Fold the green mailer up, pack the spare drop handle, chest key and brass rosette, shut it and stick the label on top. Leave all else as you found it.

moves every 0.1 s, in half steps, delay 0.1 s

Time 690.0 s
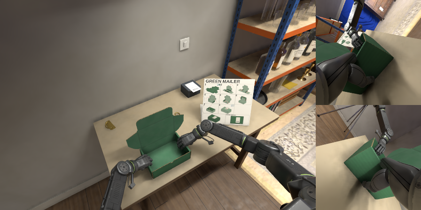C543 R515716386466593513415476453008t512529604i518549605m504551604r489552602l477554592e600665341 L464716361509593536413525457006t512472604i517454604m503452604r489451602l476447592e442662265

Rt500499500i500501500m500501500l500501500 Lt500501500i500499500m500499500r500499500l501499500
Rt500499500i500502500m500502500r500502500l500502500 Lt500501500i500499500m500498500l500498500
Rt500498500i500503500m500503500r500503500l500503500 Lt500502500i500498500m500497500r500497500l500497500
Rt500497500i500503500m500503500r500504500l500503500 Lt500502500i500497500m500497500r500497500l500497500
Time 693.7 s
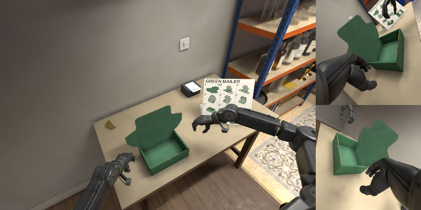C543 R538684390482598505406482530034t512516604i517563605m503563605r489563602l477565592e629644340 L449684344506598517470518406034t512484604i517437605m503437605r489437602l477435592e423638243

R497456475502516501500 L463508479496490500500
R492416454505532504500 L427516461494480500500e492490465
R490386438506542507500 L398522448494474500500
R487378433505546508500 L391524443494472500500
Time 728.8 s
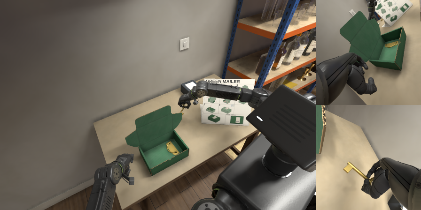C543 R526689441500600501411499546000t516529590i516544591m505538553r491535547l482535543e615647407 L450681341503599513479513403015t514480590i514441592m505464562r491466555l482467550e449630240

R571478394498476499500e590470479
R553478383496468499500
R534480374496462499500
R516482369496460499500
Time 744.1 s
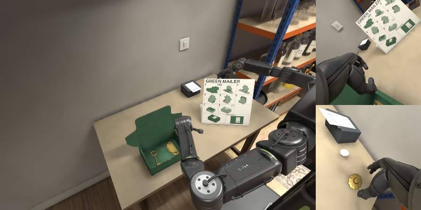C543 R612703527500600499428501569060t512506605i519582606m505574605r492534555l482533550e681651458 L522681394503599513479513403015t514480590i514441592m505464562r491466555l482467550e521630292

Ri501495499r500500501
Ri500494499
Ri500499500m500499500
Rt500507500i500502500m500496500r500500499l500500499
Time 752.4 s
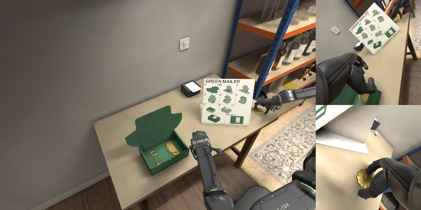C543 R658717452500600500438500578052t512507604i520572605m506571605r492534556l482532550e740642415 L536681367503599513479513403015t514480590i514441592m505464562r491466555l482467550e535630266

Rm499499501 B495501500
Rm499498500 B494501500
B493501500
B492501500
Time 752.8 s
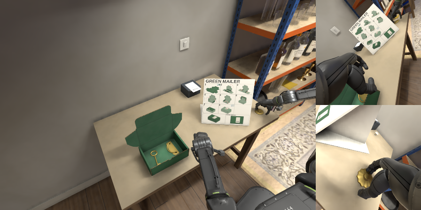C543 R659717450500600500438499578053t512507604i520572605m505573606r492534556l482532550e741642414 L537681365503599513479513403015t514480590i514441592m505464562r491466555l482467550e536630265

Rm500497500 B491502500
B490502501
B490502501
B490501500
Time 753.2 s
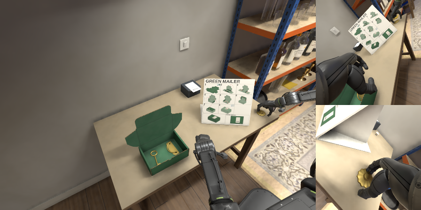C543 R661717446500600500438499578053t512507604i520572605m505573605r492534556l482532550e743642410 L539681361503599513479513403015t514480590i514441592m505464562r491466555l482467550e538630261

Rm501497500 B490501500
B490502500
B490502500
Rm500497500 B491501500
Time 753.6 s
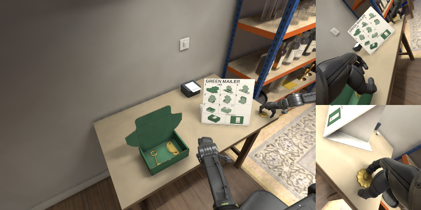C543 R663717443499600500438499578053t512507604i520572605m506572605r492534556l482532550e745642406 L541681358503599513479513403015t514480590i514441592m505464562r491466555l482467550e540630257

B492501500
B493501500
B495501500
B496501500
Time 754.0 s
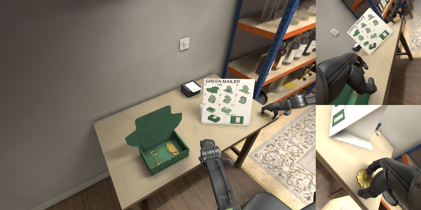C543 R665717440500600500438500578053t512507604i520572605m505571605r492534556l482532550e746642403 L543681355503599513479513403015t514480590i514441592m505464562r491466555l482467550e542630254

hold
hold
Rm500498501 B498500500
B497500500
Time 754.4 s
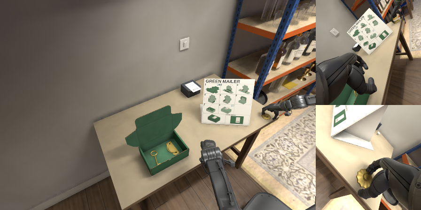C543 R665717439500600500438500578052t512507604i520572605m505571605r492534556l482532550e747642402 L543681354503599513479513403015t514480590i514441592m505464562r491466555l482467550e542630253

Rm500499501
hold
hold
R506498490500500500500
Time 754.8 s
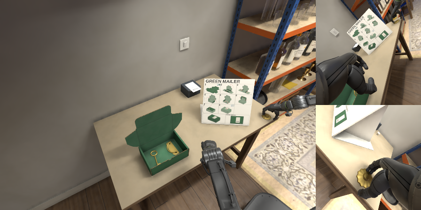C543 R666717438500600500438499578053t512507604i520572605m505572605r492534556l482532550e747642402 L544681353503599513479513403015t514480590i514441592m505464562r491466555l482467550e543630253

R513498477
R519498469
R520498465
R520498465
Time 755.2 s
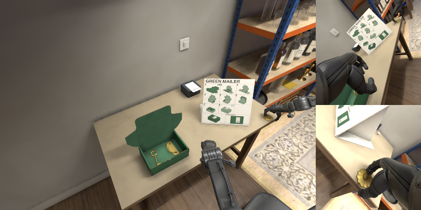C543 R668717435499600501438499578053t512507604i520572605m505572606r492534556l482532550e749640401 L544681353503599513479513403015t514480590i514441592m505464562r491466555l482467550e543630253

R517496468
R513480477
R509462488499500502500m500499499
R508444495507494509500m500501499
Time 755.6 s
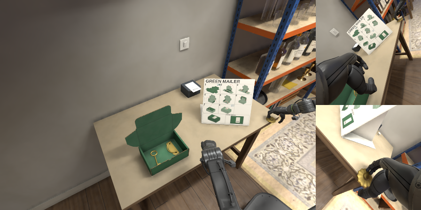C543 R670715430499600501438499578052t512507604i520572605m505571606r492534556l482532550e751636400 L544681354503599513479513403015t514480590i514441592m505464562r491466555l482467550e542630253

R511436494517490517500t500502500i500498500m500499500
R517450489523486524500t500505500m500497500r500500499
R521468484525482529500t500502500m500498500
R527486480526480532500t500502500
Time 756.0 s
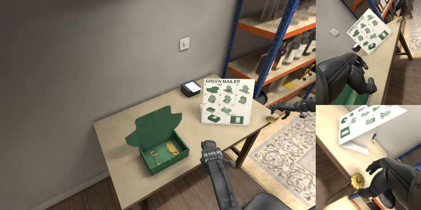C543 R672706429489599511434485574048t513509604i520571605m505569605r492534555l482532550e754625398 L544681353503599513479513403015t514480590i514441592m505464562r491466555l482467550e543630253

R532494478526480532500t500507500i500496500m500497500r500500499l500501499
R535498477526480532500t500504500i500495500r500500501l500501500
R533500476526480532500t500504500i500498500r500499500
R533500476526480532500i500498500r500500501
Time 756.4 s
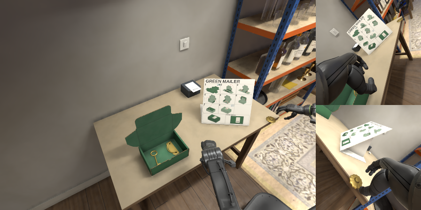C543 R677705427469592524432461561040t513514604i520567605m505566605r492534555l482533550e756618395 L544681353503599513479513403015t514480590i514441592m505464562r491466555l482467550e542630253

R533500476526480532500t500504500i500495500m500495500
R533498476526480532500
R532500478525480531500t500501500i500499500m500499500
R522500483517486522500t500507499i500497499m500497499r500500499l501500499
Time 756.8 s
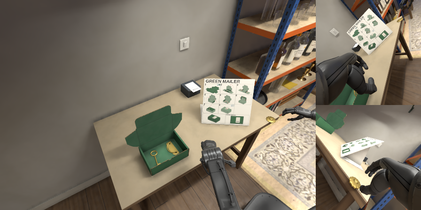C543 R682705423450580534434440545032t513517604i520562606m505562605r492534556l482533550e757619394 L544681354503599513479513403015t514480590i514441592m505464562r491466555l482467550e542630253

Rt500501500i500498500m500499500r500500499l500499500
Rt500505499i500495499m500496499l500500499
Rt500497500i500500501m500500501r500500501l500499500
Ri500501500r500500501
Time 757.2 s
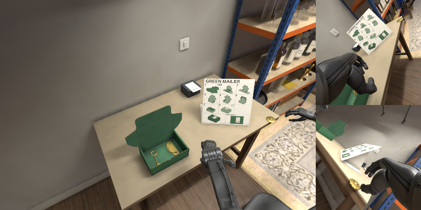C543 R683705422443574535437433539026t513521604i520559605m505559605r492534555l482533550e757621395 L544681354503599513479513403015t514480590i514441592m505464562r491466555l482467550e542630253

R500500500501500503500t500497501l500500501
R496518505509500514500
R490540509517500528500i500499500m500499500
R485556511522500536500t500501500i500499500m500500499
R483562511524500539500
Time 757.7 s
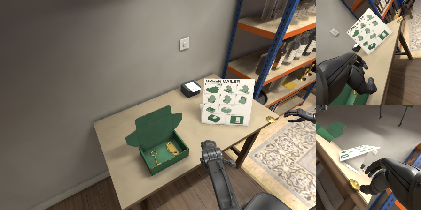C543 R682707423437568539442426535031t513518605i520561605m505561606r492534556l482533550e756628396 L544681353503599513479513403015t514480590i514441592m505464562r491466555l482467550e542630253

R479558511522502536500
R476550512521502534500t500501500m500501500
R471534515515502523500t500506499i500498500m500498500r500500499l501500499
R466518517t500502500m500499501l501500500
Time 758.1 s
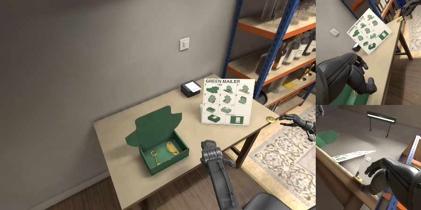C543 R678717426424546546461411524030t513518605i520560605m505561605r492534556l482533550e750650396 L544681354503599513479513403015t514480590i514441592m505464562r491466555l482467550e542630253

R464504521t500503499m500499500
R466498521t501509498i499495499m500496499r500500498l500500499e488522498
R477496515t500501500i500499500m500499500r500500501l499500500
R490498505500500500500t500504499i500498499m500497499r500500499l500500499
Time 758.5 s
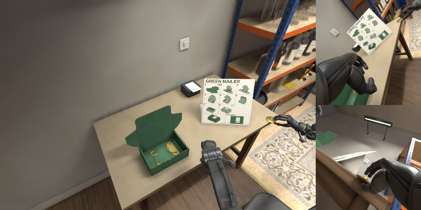C543 R672720429422540548466409521022t513523604i520557605m505559605r492534555l482533550e746657396 L544681354503599513479513403015t514480590i514441592m505464562r491466555l482467550e543630253

Rt499495502i500502501m500501501r500500501l500500501
R501496498t499499501i500499501m500498501
Rt500501501i500497501m500497501
Rt500505500i500495500m500495500
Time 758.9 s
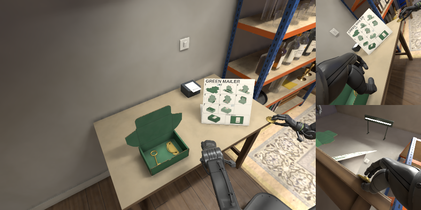C543 R671720430422540548466409521021t512523605i520557606m505557605r492534555l482533550e746658395 L544681353503599513479513403015t514480590i514441592m505464562r491466555l482467550e542630253

Rt500505500i500494500m500494500
Rt500505500i500494500m500499500
Rt500505500i500494500
Rt500506500i500493500m500500499
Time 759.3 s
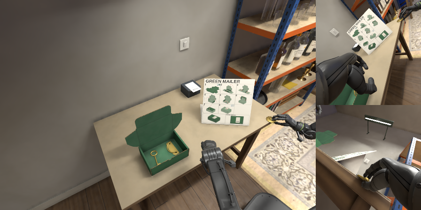C543 R671720430422540548466409521012t513527605i520550606m505555606r492534555l482533550e746657395 L544681353503599513479513403015t514480590i514441592m505464562r491466555l482467550e543630253

Rt499507499i500493499
Rt499508499i500497499
Rt500508498i499494498m500497499
Rt501516494i497490496m500493497r500500498l500500498
Rt502523490i496486495m499489496l501500498
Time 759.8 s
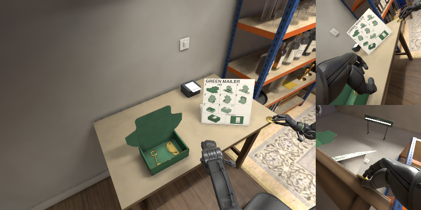C543 R671720430422541548466409521009t513530606i521548606m505555605r492534555l482533550e746657395 L544681353503599513479513403015t514480590i514441592m505464562r491466555l482467550e542630253

Rt502525489i496485494m499488495r500500497
R499486502t502523489l501500498
R499476502t502522490r500500498
R499462502r500500498l500500498
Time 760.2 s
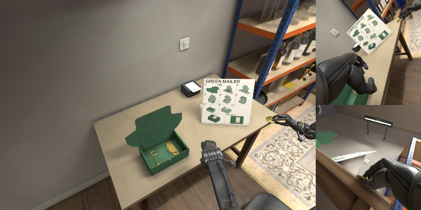C543 R671719430422540548466408521005t513532605i519547606m505553605r492534552l483533548e746657395 L544681353503599513479513403015t514480590i514441592m505464562r491466555l482467550e542630253

R500450500t501518493i498487495m500492497r500500498l500500498
R501436498t502515494m500494498r500500498
R503422499t503512495i498488495m500496498r500500498l500500498
R501414498r500500498
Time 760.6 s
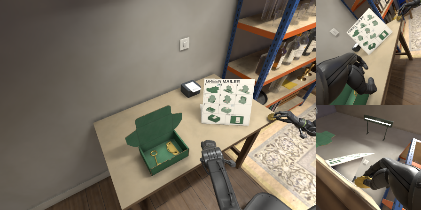C543 R670710430422541548465409522001t511534604i520546606m505551604r492534550l482533546e749651396 L544681354503599513479513403015t514480590i514441592m505464562r491466555l482467550e542630253

R501416498t504515494i497488494m500495497l500501498
R501440498t504517493i497487495m500494498r500501498
Rt505520492i496486494m500493497
R501488498l500501499
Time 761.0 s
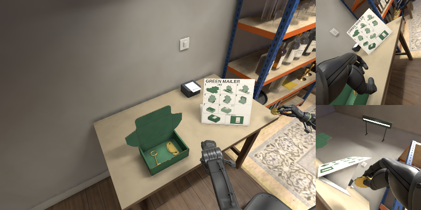C543 R671698430423541548465409522001t511534604i521545606m505551604r492534548l482534544e753639397 L544681353503599513479513403015t514480590i514441592m505464562r491466555l482467550e543630253

Rt505519492r499501499
Ri499485493
R495494496501498498500
R466476487496492488500
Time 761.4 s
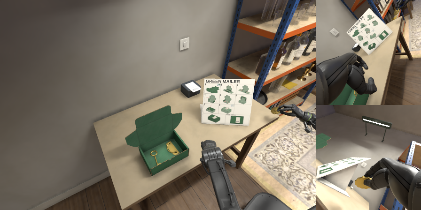C543 R670697430422541548465409521001t511534604i520545606m506550604r491535547l482535543e753639397 L544681354503599513479513403015t514480590i514441592m505464562r491466555l482467550e542630253

R433456479490486475500
R408442471488480465500t507520491i495488495r500501500
R400438466486478463500
R392442463487478461500
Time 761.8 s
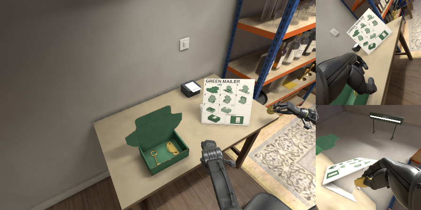C543 R659691427426554540451416523000t511534604i522544605m506550604r491535547l482535543e753633398 L544681354503599513479513403015t514480590i514441592m505464562r491466555l482467550e543630253

R390448462486478463500
R397458462488478465500
R405466463488480470500t508520491i494487494
R407468464489480474500
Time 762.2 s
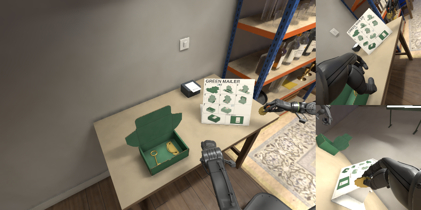C543 R641685421437573527431431522000t511534604i522544606m506550604r491536547l482535543e752633400 L544681353503599513479513403015t514480590i514441592m505464562r491466555l482467550e542630253

R405470463490480477500
R401470462490480475500t510520490i501484492m499496498e410510566
R395472462490480470500t509520491i503485494m499495498
R387470461488478465500t507520491i500483492
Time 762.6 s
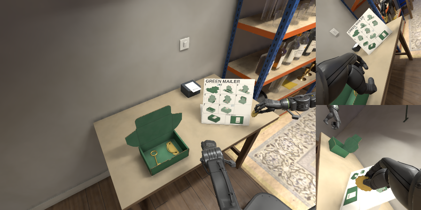C543 R624681415446583515419444518001t514534604i520546606m505548603r491536547l482535543e741639408 L544681354503599513479513403015t514480590i514441592m505464562r491466555l482467550e543630253

R404474465491480469500
R442480478t504519491i494485493m500493497
R478488490
R500492496499500497500
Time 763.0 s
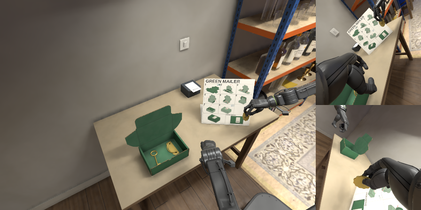C543 R609678410459591506410459512001t514533604i523545606m505549604r491536547l482535543e722634419 L543681354503599513479513403015t514480590i514441592m505464562r491466555l482467550e543630253

hold
hold
hold
B500502500
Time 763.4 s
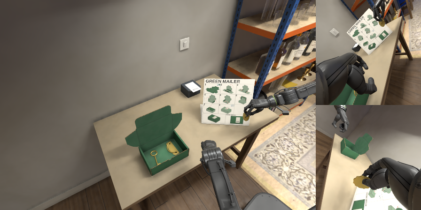C543 R609678410460591506409460512001t514533604i523545606m505548604r491536547l482535543e721633420 L544681353503599513479513403015t514480590i514441592m505464562r491466555l482467550e543630252

B501507499
R501496498 B502514497
B503523496
B505531494
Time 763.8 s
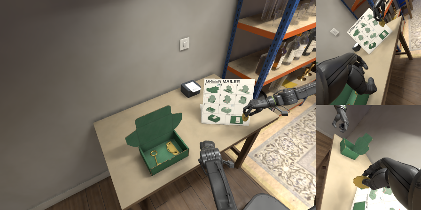C543 R607678408460591506410459513001t514533604i523545606m505548604r491536547l482535543e719633418 L541681352502599513478513403015t514480590i514441592m505464562r491466555l482467550e540630251

B506537493
B507543492
Ri493485493m500493496 B507549491
B508555490
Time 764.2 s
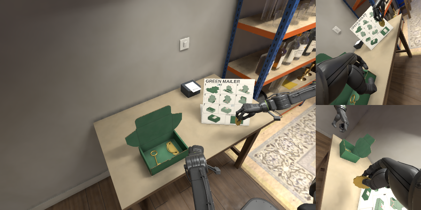C543 R594678401460591507410459515001t514533604i523545606m505548604r491536547l482535543e707633409 L527681347503599513476513404015t514480590i514441592m505464562r491466555l482467550e525630246

B509559489
B510563489
B510566488
B510568488
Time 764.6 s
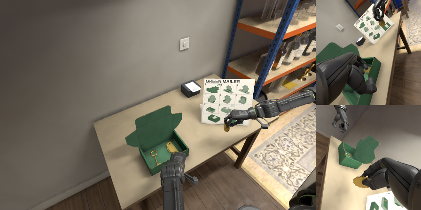C543 R574678391460591508410459517001t514533604i523544605m506548603r491536547l482535543e688633396 L505681338503599513473513405015t514480590i514441592m505464562r491466555l482467550e501630239

B511568487
B511568487
B511567488
B510565488
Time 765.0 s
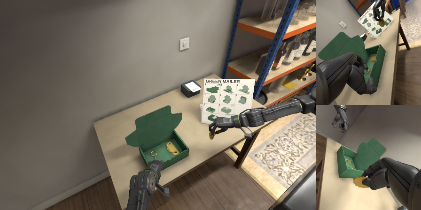C543 R551678380461591510411460521001t514533604i523543605m506548603r491536547l482535543e666633381 L480681330504599512470513406015t514480590i514441592m505464562r491466555l482467550e473630231

Rt505521491i493485492 B509562489
B509559489
B509555490
Ri497485493 B508549491
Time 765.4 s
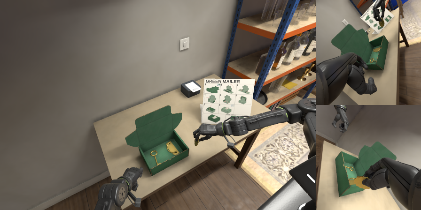C543 R531678371461591511412460524001t514533604i519545606m506547603r491536547l482535543e645633368 L458681324504599512466513407015t514480590i514441592m505464562r491466555l482467550e447630224

B506543492
Ri499486494m499496498 B505537493
B504530495
B503522496
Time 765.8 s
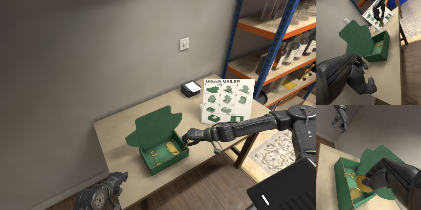C543 R516678365461591512412460526000t515533604i517546606m505545602r491536547l482535543e630633359 L443681320505599512464513408015t514480590i514441592m505464562r491466555l482467550e428630220

Rt503520491i499484493 B502515497
hold
hold
Rt502520491
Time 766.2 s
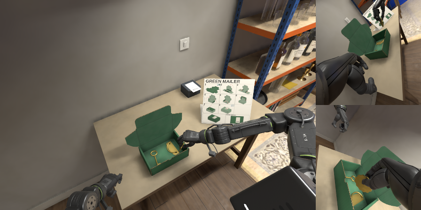C543 R512678364461591512412460526000t515533604i515546606m505545601r491536547l482535543e624633355 L438681318505599512464513408015t514480590i514441592m505464562r491466555l482467550e421630219

hold
hold
Rt501520491m500498499
hold
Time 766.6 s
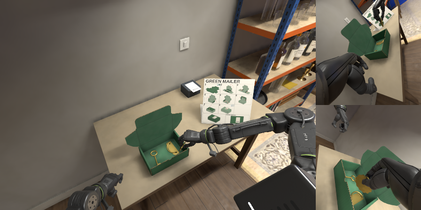C543 R513678364461591512412459526000t515533604i515546606m504545601r491536547l482535543e624633356 L439681319505599512464513408015t514480590i514441592m505464562r491466555l482467550e422630219

hold
R468502518500498500500t500520491
R433506536500494500500
R405510551500492500500
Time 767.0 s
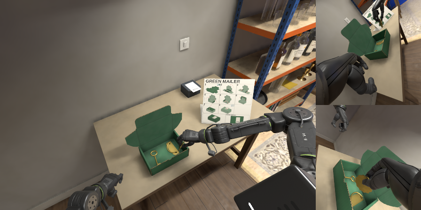C543 R510678365461591512412460526000t514533604i515546606m504545601r491536547l482535543e623633356 L439681318505599512464513408015t514480590i514441592m505464562r491466555l482467550e422630219

R397510555500492500500
R400514554501492503500t500519492
R406522550501492503500
R429548539
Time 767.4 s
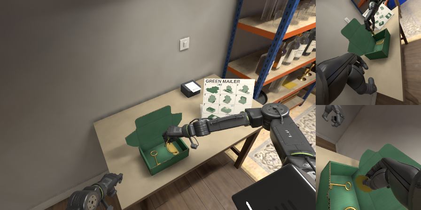C543 R492682375461592509411460521000t513533604i515546606m504546602r491536547l482535543e605632363 L439681319505599512464513408015t514480590i514441592m505464562r491466555l482467550e422630219

R454576525502496501500
R478600513
R493606506
R502586501
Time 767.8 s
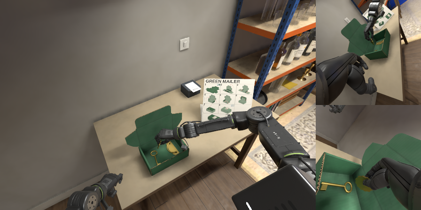C543 R484695379461592508410460519001t512533604i515546606m505546602r491536547l482535543e592637364 L439681319505599512464513408015t514480590i514441592m505464562r491466555l482467550e422630219

R503560497t500520492i501483493
R503542497
R503534499t500515494i500486494m500497499
R503522499t502506498i496499499m500497499
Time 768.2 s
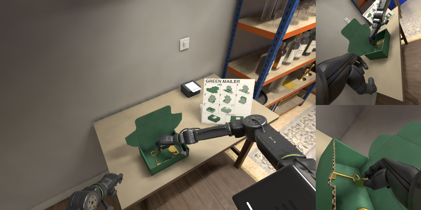C543 R483707379460591508411459519000t508532604i521540605m505548603r491536547l482535543e590647361 L439681319505599512464513408015t514480590i514441592m505464562r491466555l482467550e422630219

R500508500t504501500i495506501m500497499
R500498500t505500500m500498499
Rt504501500
R498496499t502500499i499501500m500500499
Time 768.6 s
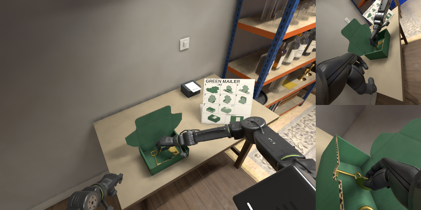C543 R483709380460591509411459519004t510530605i515547606m505547603r491536547l482535543e590649361 L439681318505599512464513408015t514480590i514441592m505464562r491466555l482467550e422630219

R498496499t501497499i500505500m500504500r500500501l500500501
R498494499t501492500i501512500m500510502r500500503l500500502
Rt501495500i502506500m500506502r500499503l500499503
R500494500t501493500i502507500m500509502
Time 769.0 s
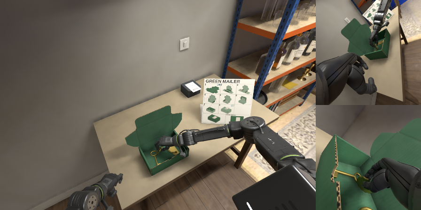C543 R483709380460591509411459519015t512526604i516554606m505553603r491536549l482535544e589649361 L439681319505599512464513408015t514480590i514441592m505464562r491466555l482467550e422630219

Ri503503500r500498503l501498504
R510502497499500497500m500503501r500499503l501499503
R519512495498500493500i502501500r500499503l501499503
R526520495498500489500r500499502
